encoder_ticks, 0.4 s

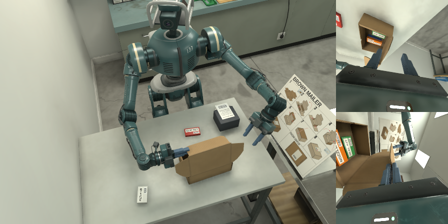R joints 46 23 -27 57 123 -82 -15, 568 -99 211, 0 100 -1, -34 1 94, 5. L joints 61 30 -31 69 76 -95 -52, 602 205 225, 17 -54 -82, 97 26 2, 54. Torso joints 438. Base. Camera 1217 -278 1284, -64 11 -76, 25 96 -8
2567,2304,1743,2700,3450,1118,1878,5,2745,2388,1700,2831,2908,962,1454,54,438,0,0,2048

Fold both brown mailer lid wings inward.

2571,2304,1740,2696,3454,1119,1915,30,2746,2388,1700,2831,2908,963,1454,54,438,0,0,2048
